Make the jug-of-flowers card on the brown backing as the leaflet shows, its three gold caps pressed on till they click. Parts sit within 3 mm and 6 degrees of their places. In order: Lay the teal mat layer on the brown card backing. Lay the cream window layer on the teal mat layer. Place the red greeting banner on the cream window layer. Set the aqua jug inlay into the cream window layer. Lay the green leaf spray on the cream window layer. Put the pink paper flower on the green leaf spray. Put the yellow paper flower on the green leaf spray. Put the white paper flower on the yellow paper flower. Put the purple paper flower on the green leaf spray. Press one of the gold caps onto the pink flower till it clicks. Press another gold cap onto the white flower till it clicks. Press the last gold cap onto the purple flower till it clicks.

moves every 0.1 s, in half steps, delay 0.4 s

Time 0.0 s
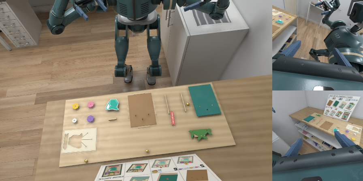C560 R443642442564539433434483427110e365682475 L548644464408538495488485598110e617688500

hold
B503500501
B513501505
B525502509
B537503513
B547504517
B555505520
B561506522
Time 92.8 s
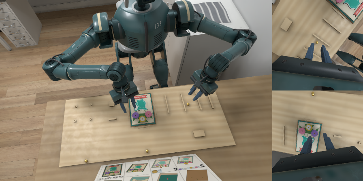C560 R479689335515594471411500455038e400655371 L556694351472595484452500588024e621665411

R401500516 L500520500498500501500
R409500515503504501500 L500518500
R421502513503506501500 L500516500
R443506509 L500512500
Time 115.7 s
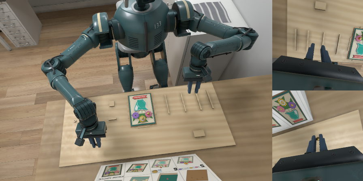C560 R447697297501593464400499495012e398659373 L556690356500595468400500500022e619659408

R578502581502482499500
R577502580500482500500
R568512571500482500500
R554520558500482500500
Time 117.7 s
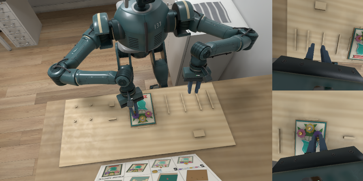C560 R487704335515593467408500460012e405662368 L556690356500595468400501500022e619659408

R500506500
R500510500
R500512500
R500512500
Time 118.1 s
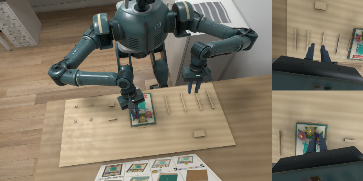C560 R488705333515593467408500460012e407661367 L556690356500595468400500500022e619660408

R500512500
R500516500
R500520500
hold
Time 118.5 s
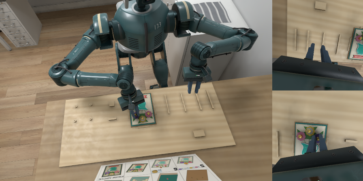C560 R488706333515593466408500460012e407662367 L556690356500595468400501500022e619659408

R500518500
R500512500
R500504500
hold
hold
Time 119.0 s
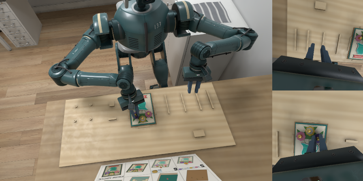C560 R488707333515593466408500460012e406662367 L556690356501595468400501500022e619659408

R500502500500500500510
R500500500
hold
hold
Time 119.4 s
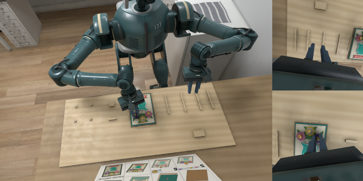C560 R488707333515593466408500460012e406662367 L556690356500595468400501500022e619660408

hold
hold
R500488500
R500478500
R500468500
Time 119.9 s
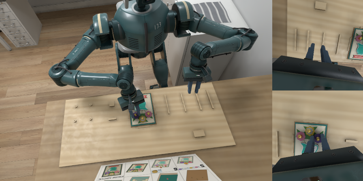C560 R488707333515593466408500460022e406662367 L556690356500595468400501500022e619660408

R498458501
R490442502503506501500
R475434503504514500500
R443446509504520500500
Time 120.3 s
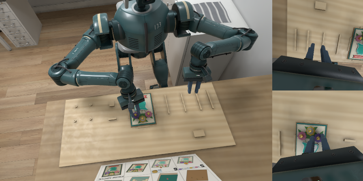C560 R488704333515593466408500460022e407661367 L556690356500595468400501500022e619659408

R409470515503524501500
R393488517503526501500
R389496519504528500500
R389500519505528502500
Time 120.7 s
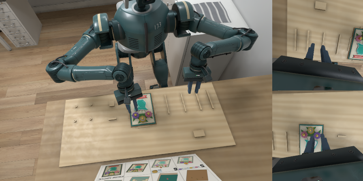C560 R484691334513594467406501467022e406656368 L556690356500595468400500500022e619659408

R391502518503526503500e436504567
R397500516503526501500
R408500516503526501500
R424504514503524501500
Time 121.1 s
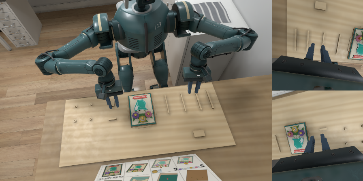C560 R461688338506595468401502486022e391656378 L556690356500595468400500500022e619660408

R442506509501518502500
R464508505501510502500
R482508503
R494506500
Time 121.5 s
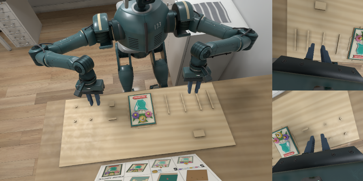C560 R439688342499595469400501506022e378658393 L556690356500595468400500500022e619659408

hold
hold
hold
hold
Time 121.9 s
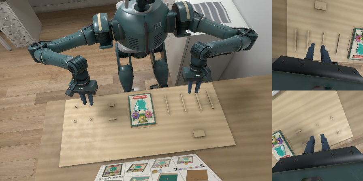C560 R432690343497595470401500512022e374659400 L556690356500595468400500500022e619659408

hold
hold
hold
hold
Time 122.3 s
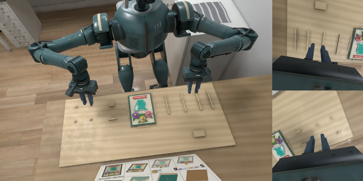C560 R432690343496595470401500512022e374659400 L556690356500595468400501500022e619659408

hold
hold
hold
hold
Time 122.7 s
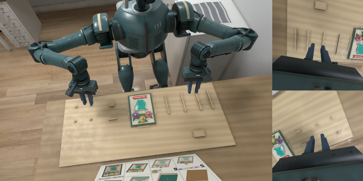C560 R432690343496595470401500512022e374659400 L556690356500595468400501500022e619659408

done
